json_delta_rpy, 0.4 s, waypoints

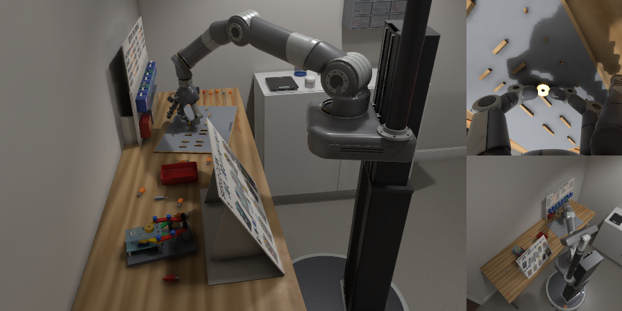R 661 -399 881, -2 2 -100, 78 -62 -3, 17, tips 0 -23 158, 30 122 160, 0 18 159, -30 123 159. Base. Camera 222 1142 1611, 14 -86 -50, -99 -14 -4

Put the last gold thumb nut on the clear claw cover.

{"arm": {"position": {"x": 0.2, "y": -0.2, "z": 19.0}, "grip": 0.01, "thumb": {"thumb_x": 0.0, "thumb_y": 3.8, "thumb_z": -1.9}, "index": {"index_x": 0.0, "index_y": -7.0, "index_z": 6.0}, "middle": {"middle_x": 0.0, "middle_y": -6.3, "middle_z": -1.7}, "ring": {"ring_x": 0.0, "ring_y": -8.2, "ring_z": 6.7}}}
